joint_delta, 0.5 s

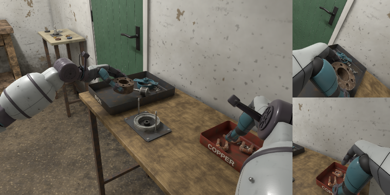R joints 40 53 -27 104 71 -41 18, 727 -253 153, 13 53 -84, 95 17 26, 43, tips 21 14 153, 22 101 155, 8 54 93. L joints 13 16 7 119 16 -51 72, 680 294 102, 63 -57 -53, -66 -75 2, 86, tips 16 -6 153, 29 -112 155, 5 -113 155. Torso joints 520. Camera 194 -508 532, 54 69 -48, 79 -61 1

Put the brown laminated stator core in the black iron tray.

R498500500500500501500501t500500500i500500500m500501499 L489465517434401548538485t505475499i500515501m500509500
